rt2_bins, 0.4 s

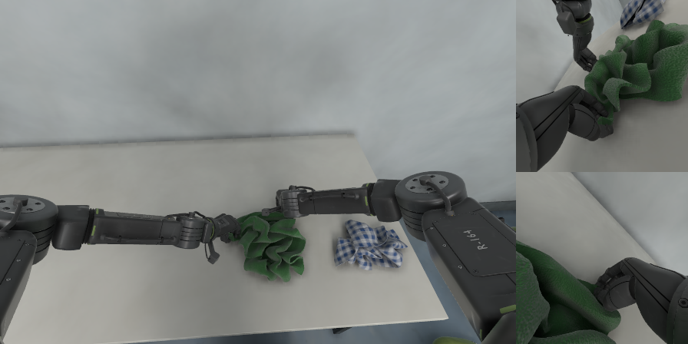R 563 -79 812, -2 0 -100, 100 7 -2, 0, tips 17 40 100, 19 51 105, 3 49 104, -11 46 102, -23 47 92. L 458 82 817, 4 -4 -100, -70 71 -6, 13, tips 12 -26 105, 17 -53 106, 3 -50 106, -11 -48 102, -23 -50 92. Base. Head 0 49. Camera 131 0 1500, 66 0 -75, 0 -100 0

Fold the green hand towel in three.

0 127 128 128 128 128 128 255 128 129 127 128 126 127 128 126 128 128 127 128 128 126 128 129 128 128 128 128 128 255 133 99 109 127 143 120 129 136 124 128 131 128 128 130 128 128 128 128 128 128
